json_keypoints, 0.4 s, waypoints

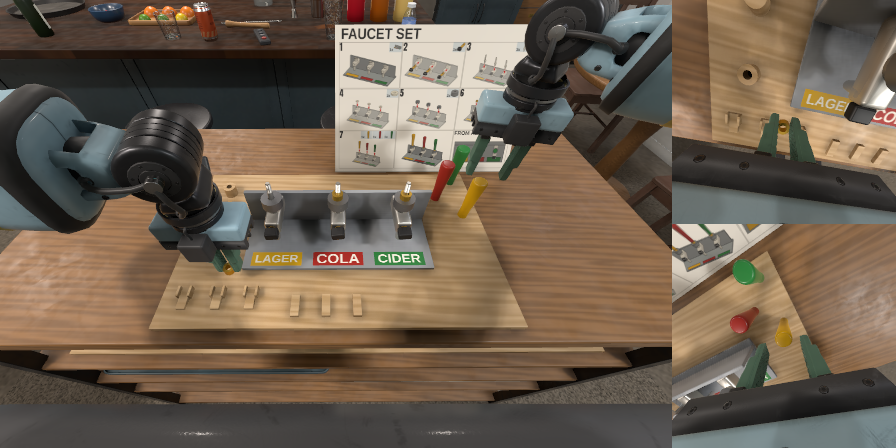R 551 -264 135, 0 0 -100, -26 -97 0, 44. L 408 173 61, 1 0 -100, 0 -100 0, 16. Base. Head 0 51. Camera 185 0 436, 63 0 -78, 0 -100 0
{"right": {"points": [550.9, -263.9, 254.5, 559.3, -232.5, 134.6, 542.9, -294.7, 134.5]}, "left": {"points": [407.1, 173.3, 181.0, 407.8, 155.0, 61.0, 407.9, 190.7, 60.9]}, "base": [0.0, 0.0, 0.000], "head": [-0.001, 0.891]}

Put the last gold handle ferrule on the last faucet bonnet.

{"right": {"points": [551.4, -264.1, 253.7, 559.7, -232.7, 133.7, 543.3, -294.9, 133.6]}, "left": {"points": [466.1, 120.3, 306.8, 479.3, 110.8, 187.5, 479.4, 130.8, 187.6]}}
